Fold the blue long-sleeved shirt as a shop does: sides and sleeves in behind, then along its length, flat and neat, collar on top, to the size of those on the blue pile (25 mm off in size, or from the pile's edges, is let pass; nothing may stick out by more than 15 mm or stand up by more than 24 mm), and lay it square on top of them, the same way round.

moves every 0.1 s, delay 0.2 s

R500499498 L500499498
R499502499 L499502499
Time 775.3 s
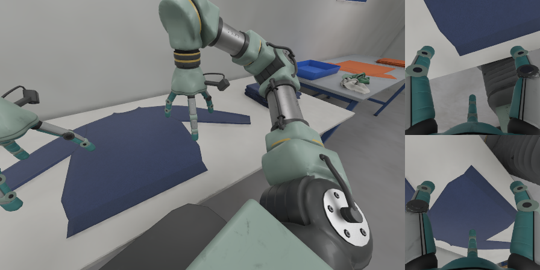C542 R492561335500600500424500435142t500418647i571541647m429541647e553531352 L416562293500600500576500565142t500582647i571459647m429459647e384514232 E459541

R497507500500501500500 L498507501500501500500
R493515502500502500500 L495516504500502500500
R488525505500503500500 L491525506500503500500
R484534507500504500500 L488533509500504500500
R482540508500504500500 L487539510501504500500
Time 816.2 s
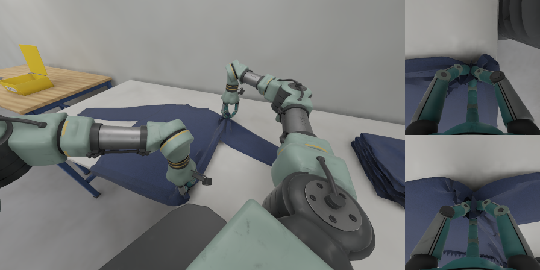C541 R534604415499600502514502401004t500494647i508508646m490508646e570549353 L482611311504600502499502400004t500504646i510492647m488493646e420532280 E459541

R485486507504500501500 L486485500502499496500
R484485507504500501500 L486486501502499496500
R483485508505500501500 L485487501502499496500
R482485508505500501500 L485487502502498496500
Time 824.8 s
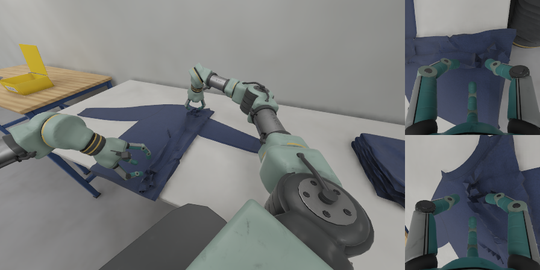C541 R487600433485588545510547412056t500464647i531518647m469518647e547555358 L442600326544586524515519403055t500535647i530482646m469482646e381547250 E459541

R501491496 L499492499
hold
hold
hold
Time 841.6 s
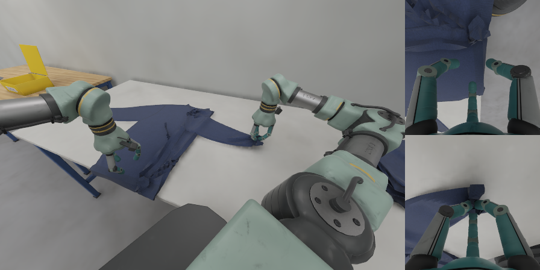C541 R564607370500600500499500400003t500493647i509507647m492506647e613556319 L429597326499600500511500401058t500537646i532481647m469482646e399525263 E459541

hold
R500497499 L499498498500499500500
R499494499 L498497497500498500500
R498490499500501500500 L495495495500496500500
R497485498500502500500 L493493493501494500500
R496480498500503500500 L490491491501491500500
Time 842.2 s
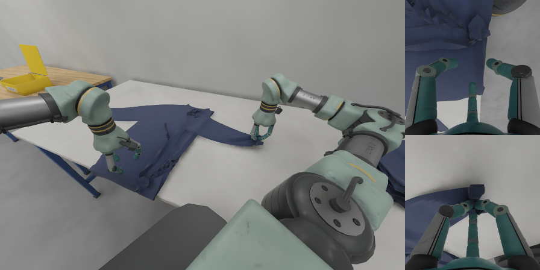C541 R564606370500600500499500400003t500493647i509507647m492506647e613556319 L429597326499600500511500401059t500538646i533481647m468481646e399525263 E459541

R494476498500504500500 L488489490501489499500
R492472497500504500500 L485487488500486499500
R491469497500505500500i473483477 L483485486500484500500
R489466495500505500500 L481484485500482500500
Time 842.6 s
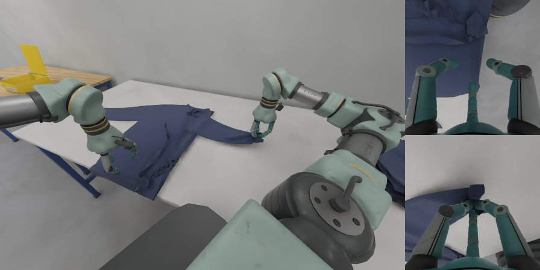C541 R563601369500600500496500400003t500493647i509507647m492506647e612555320 L426595324499600500520500402059t500538646i533481647m468481646e396523260 E459541

R486465495500505500500 L480484483500481500500
R484464493500506500500 L478484482500480500500
R481465493500506500500 L477484481500479500500
R479467492500507500500 L477486481500478500500
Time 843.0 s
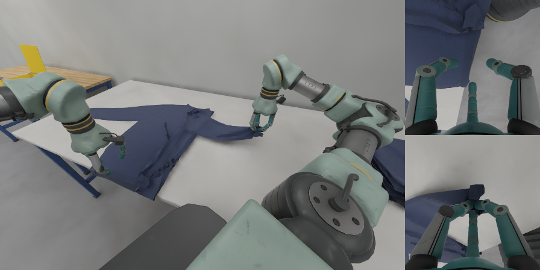C541 R559591369500600500490500400003t500493647i509507647m492507647e609553324 L420590320500600500538500408060t500538646i533481647m468481646e392520255 E459541

R477470492500507500500 L477487480500477499500
R476473491500509500500 L476488480500477500500
R474476489500510500500 L476490479500477500500
R471478487500512500500 L476491479500478500500
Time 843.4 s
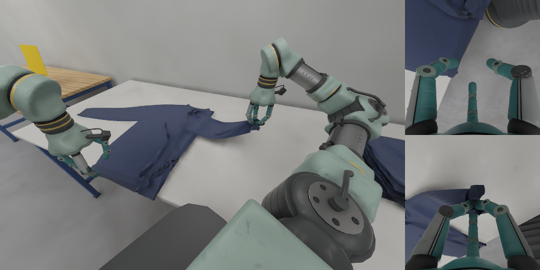C541 R553581367500600500483500402003t500493647i509507647m492507647e605551329 L413586314500600500560500420060t500538646i533481647m468481646e388518248 E459541

R467480485500514500500 L477492479500478500500
R463481483500515500500 L477491480500478500500
R460482480500515500500e474481519 L477492480500478500500
R457483479500515500500e471480520 L478493480500478500500
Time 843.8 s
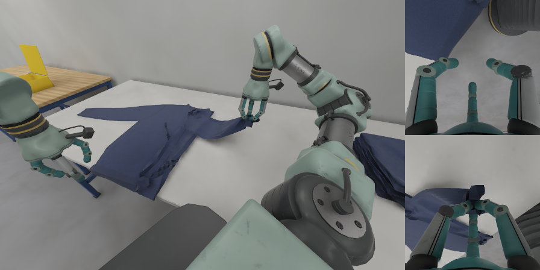C541 R544574363500600500470500405003t500493647i509507647m492507647e599549335 L405583307500600500578500438060t500538646i533481647m468481646e383516240 E459541

R456484478500515500500t500524484e468479520 L478494479500478500500
R455485477500515500500e467482520 L478494479500478500500
R454487477500515500500e463482520 L478494479500478500500
R454489478500515501500e462484519 L478495479500478500500
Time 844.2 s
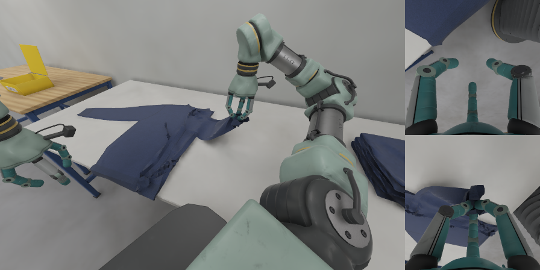C541 R530568357500600500455500411002t500493647i509507647m493507646e590543342 L398581301500600500591500459060t500538646i533481647m468481646e380516233 E459541

R454492480500515501500e461483517 L478496479500478500500
R456495482500515501500 L478497479500478500500
R457497483500515500500 L479498479500478500500
R457499485500515500500 L479499479500478500500
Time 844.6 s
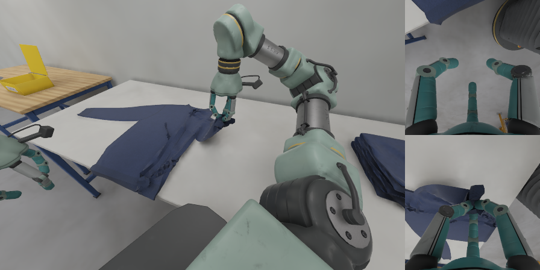C541 R515565351500600501440501420002t500493647i509506647m493507646e578537348 L391580295500600500599500483060t500538646i533481647m468481646e377515225 E459541

R457502487499515501500e457497514 L479499479500478500500
R456504489500516501500e457500513 L479499478500478500500
R456507490500516501500e456501511 L480499478500479500500
R456509490500516500500e453506511 L480499478500479500500
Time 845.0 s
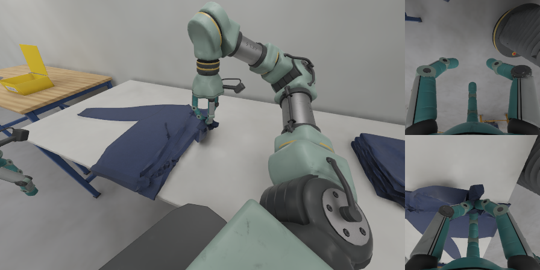C541 R501565346501600500428501431002t500493647i509506647m493507646e564534353 L384580289500600501600500508060t500538646i533481647m468481646e375516218 E459541

R456510491500515500500e452507509 L480499478500479500500
R457512491500515500500 L480499479500478500500
R459513490500515501500 L481499479500478500500
R462514490500515501500 L481499479500479500500
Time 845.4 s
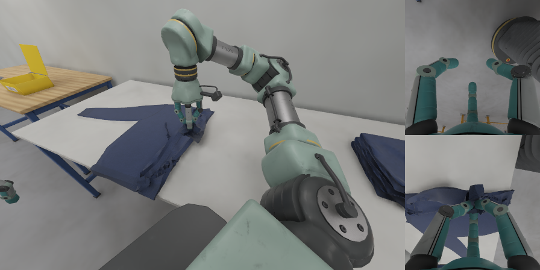C541 R487568343501600500416501445002t500493647i510506647m493507646e550535356 L377580282500600501595500532060t500538646i533481647m468481646e373517211 E459541

R464515489500515501500 L481499478500479500500
R468515488500515501500 L482499478500479500500
R471517487500514500500 L482499479500478500500
R474517486500512500500 L482499479500478500500
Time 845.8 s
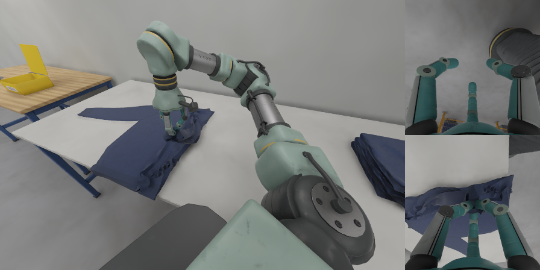C541 R474573340500600500408500460002t500494647i510506647m494507646e537539358 L371580275500600501584499554060t500538646i533481647m468481646e371519204 E459541

R477519485500509501500 L482499480500478500500
R479521484500507501500 L483500480500478500500
R481523484501505501500 L484501481499478500500
R482524484500505500500 L485501481499478500500
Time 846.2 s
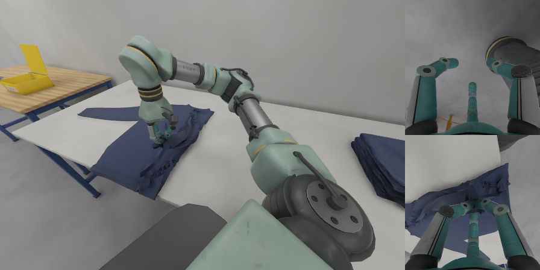C541 R464579336501600500404500474002t500494647i510506647m494507646e526544358 L364580269500600501568499574060t500538646i533481647m468481646e370520197 E459541

R484525484500504500500 L485502482500479500500
R487525484500504500500 L486502483500481500500
R489524485500504501500 L487502484500483500500
R491522486500504501500 L490501486500484500500
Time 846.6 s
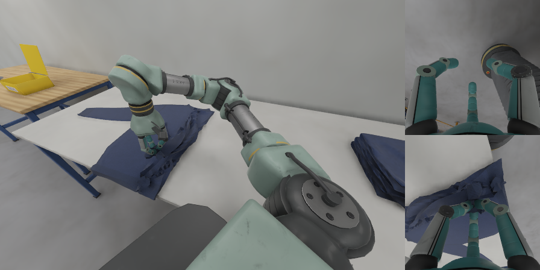C541 R458587331500600500402500479002t500494647i510506647m494507646e519550357 L359581263500600500547499588060t500538646i533481647m468481646e370522192 E459541

R493520488 L491501488500486501500
R495517490500503500500 L493501490500488501500
R497514492 L494501492500491500500
R498510494500502500500 L497500494500493500500
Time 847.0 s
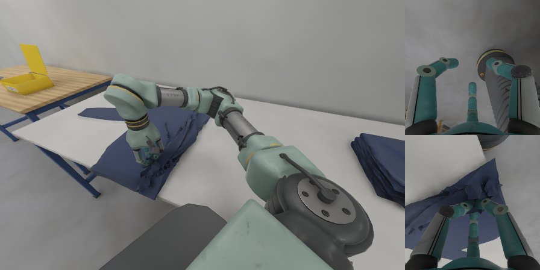C541 R454595327500600500401500484002t500494647i510506647m494507646e514557356 L355582258500600501530499595060t500538646i533481647m468481646e370524188 E459541

R499506495 L498499496
hold
L501498499500499500500
hold
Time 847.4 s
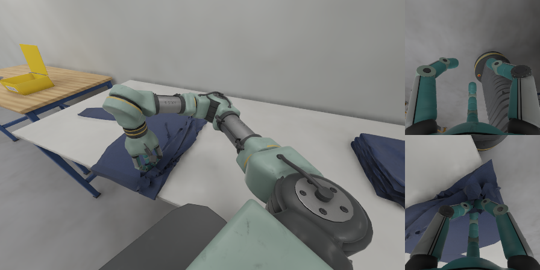C541 R453599325500600500401500486002t500494647i510506647m494507646e512561355 L353582256500600501521499598060t500538646i533481647m468481646e370525187 E459541

R502499500
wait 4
R502500501 L502498501
R503500501
hold
L502499500
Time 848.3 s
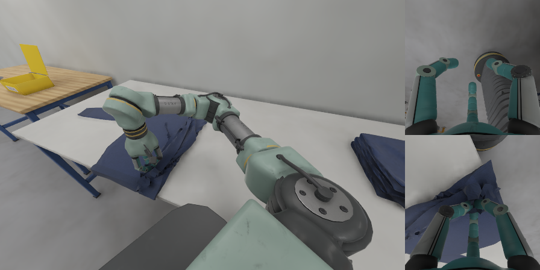C541 R453599324500600500401500486002t500494647i510506647m494507646e512561355 L352582256500600501520499598060t500538646i533481647m468481646e370525186 E459541

hold
hold
hold
R499499498
R497500495
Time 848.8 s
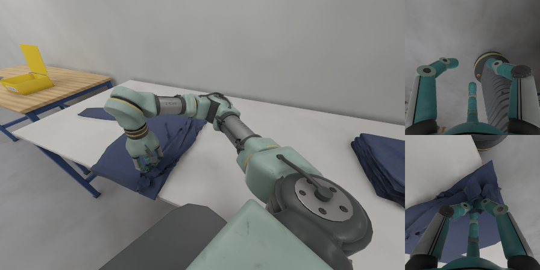C541 R453600325500600500401500486002t500494647i510506647m494507646e513561356 L353582256500600501520499598060t500538646i533481647m468481646e370525187 E459541

R493501491
R491503488
R490504487
R491505486
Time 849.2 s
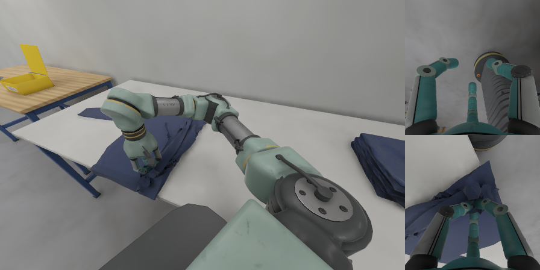C541 R452600323500600500401500486002t500494647i510506647m494507646e511561355 L353582256500600501520499598060t500538646i533481647m468481646e370525187 E459541

R492506487
R494508487
R495509487 L502498500
R496510488
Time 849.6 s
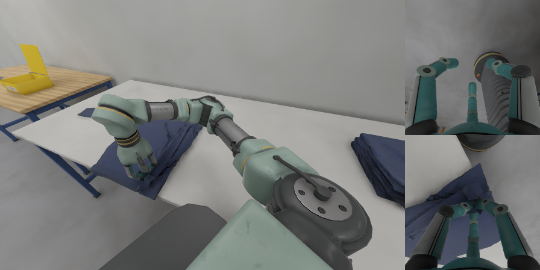C541 R448602319500600500401500486002t500494647i510506647m494507646e506563353 L353582256500600501520499598060t500538646i533481647m468481646e370525187 E459541

R496512488
R497513490
R498512491
R499509494
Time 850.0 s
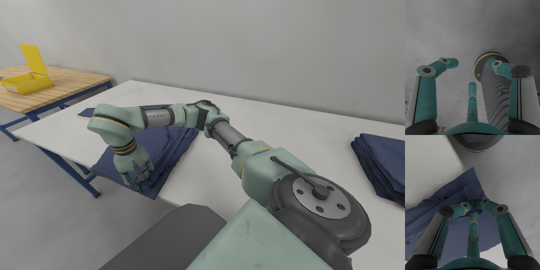C541 R446606315500600500401500486002t500494647i510506647m494507646e503566352 L353582256500600501520499598060t500538646i533481647m468481646e370525187 E459541

R500505496
hold
hold
hold
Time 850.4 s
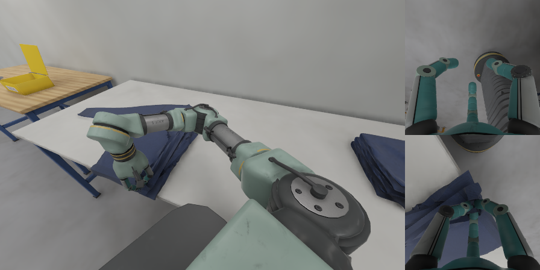C541 R446609313500600500401500486002t500494647i510506647m494507646e502569351 L353582256500600501520499598060t500538646i533481647m468481646e370525187 E459541

hold
R502501499
R503503499
R504505500
R505506500
R505506500
R504505499
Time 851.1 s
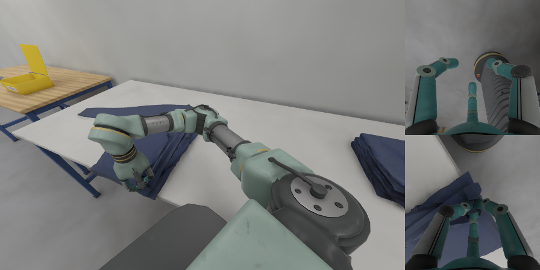C541 R446610313500600500401500486002t500494647i510506647m494507646e502570351 L353582256500600501520499598060t500538646i533481647m468481646e370525187 E459541

R503503499
hold
hold
hold
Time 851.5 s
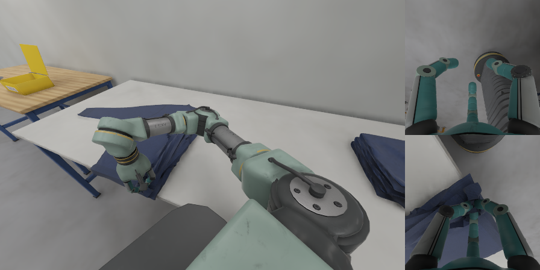C541 R447613313500600500401500486002t500494647i510506647m494507646e503571351 L353582256500600501520499598060t500538646i533481647m468481646e370525187 E459541

hold
Rt500523485i473484478m525482478
Rt500510492i484491488m513489488
Rt500486498i506504497m491502498
Rt500472500i520512500m476511501
Rt500472501i523514501m473513502
Rt500480501m479511502
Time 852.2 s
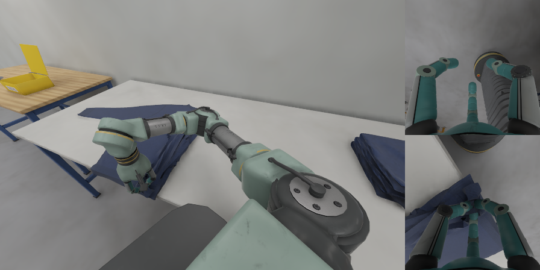C541 R447613313500600500401500486004t500491645i511505645m493506645e503572351 L353582256500600501520499598060t500538646i533481647m468481646e370525187 E459541

Rt500493500i508505500m491505500
Ri502501500m498501500
hold
hold
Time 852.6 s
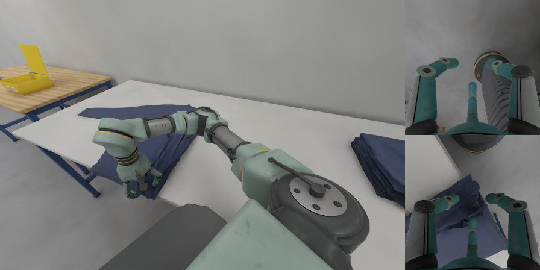C541 R447613313500600500401500486058t500463646i532519646m468518647e503572351 L353582256500600501520499598060t500538646i533481647m468481646e370525187 E459541

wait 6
R502498500
R502497500
R502496500
R503494500
R503492500
R504489501
R505486501
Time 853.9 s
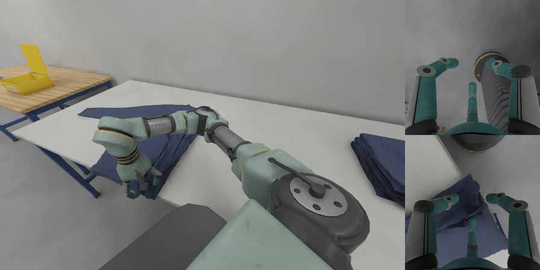C541 R447612313500600500401500486058t500463646i532519646m468518647e503571351 L353582256500600501520499598060t500538646i533481647m468481646e370525187 E459541

R506482501
R506478501
R507475502
R508472502
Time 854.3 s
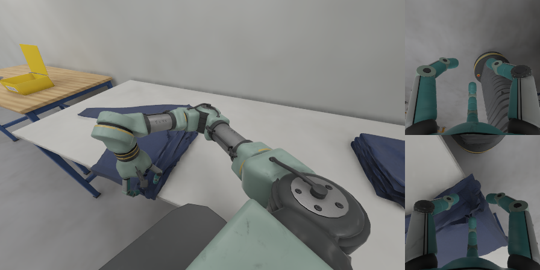C541 R448608313500600500401500486058t500463646i532519646m468518647e504568352 L353582256500600501520499598060t500538646i533481647m468481646e370525187 E459541

R508470502
R509470501
R508471501
R508473501
